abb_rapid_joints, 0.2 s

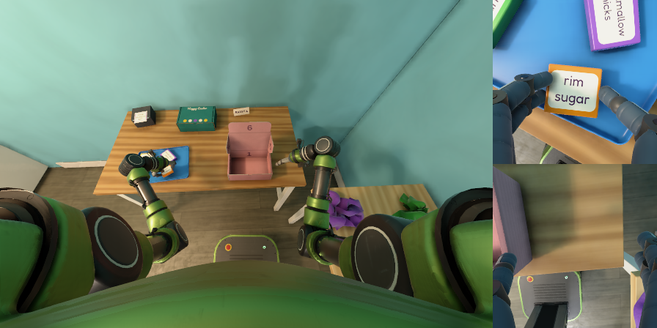R joints 13 3 112 44 -107 87, 507 -232 120, 24 1 -97, 3 -100 0, 126, tips 0 -75 145, 12 74 147, -12 74 146. L joints 36 6 96 41 -89 84, 509 438 49, 24 15 -96, 52 -85 0, 52, tips 0 34 145, 12 -32 146, -12 -38 147. Torso joints 640. Base. Head 0 61. Camera 99 1 848, 49 0 -87, 0 -100 0
T_ROB_R: MoveAbsJ [12.8,2.8,111.8,44.5,-107.0,87.0], vmax, fine, tool0;
T_ROB_R: g_MoveTo 126.1;
T_ROB_R: Set_thumb [0.0,-75.0,145.3];
T_ROB_R: Set_index [11.5,74.3,146.5];
T_ROB_R: Set_middle [-11.5,74.4,146.2];
T_ROB_L: MoveAbsJ [35.9,5.5,96.1,41.0,-89.1,83.8], vmax, fine, tool0;
T_ROB_L: g_MoveTo 52.0;
T_ROB_L: Set_thumb [0.0,34.3,145.0];
T_ROB_L: Set_index [11.5,-31.9,146.5];
T_ROB_L: Set_middle [-11.5,-37.7,147.0];
Set_torso [639.5];
Set_base [0.0,0.0,0.0];
Set_head [0.0,60.8];

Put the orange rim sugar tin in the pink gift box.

T_ROB_R: g_MoveTo 125.9;
T_ROB_R: Set_thumb [0.0,-75.6,145.7];
T_ROB_R: Set_index [11.5,74.2,146.6];
T_ROB_R: Set_middle [-11.5,74.3,146.2];
T_ROB_L: MoveAbsJ [33.9,4.7,102.2,41.2,-93.5,86.9], vmax, fine, tool0;
T_ROB_L: g_MoveTo 37.1;
T_ROB_L: Set_thumb [0.0,23.8,143.3];
T_ROB_L: Set_index [11.5,-27.2,145.9];
T_ROB_L: Set_middle [-11.5,-24.7,145.0];
Set_head [-0.1,60.8];
